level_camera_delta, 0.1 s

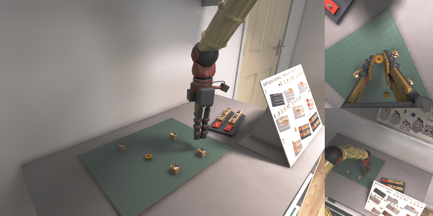R 130 368 617, 0 100 -1, 22 0 -98, 22. Base. Camera 445, 0 40 91, 100 1 0

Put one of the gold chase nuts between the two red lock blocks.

R537500548501454499494 B500500500
